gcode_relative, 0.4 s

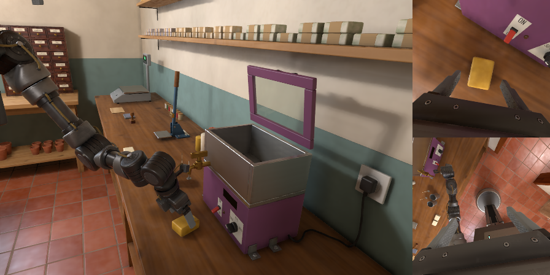R 380 69 650, 0 0 -100, 0 -100 0, 110. L 591 331 59, 17 33 -93, 89 -46 0, 89. Camera 890 -292 592, -32 88 -36, 94 35 3

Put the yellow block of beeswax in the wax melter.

T2 G91 G1 X5.6 Y10.1 Z-28.5 A0.0 B0.2 C0.1 S67.0
